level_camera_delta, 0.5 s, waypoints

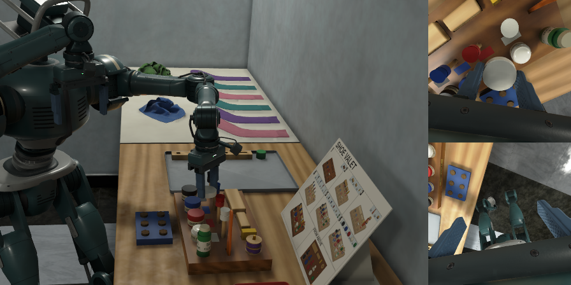R -293 461 1233, 0 100 0, -75 0 -66, 110. L 20 699 1329, 6 100 -4, -59 0 -81, 47. Base. Camera 859, 2 39 92, 100 -5 0

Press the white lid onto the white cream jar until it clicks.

R500501500 L484568452499502499490 B500500500
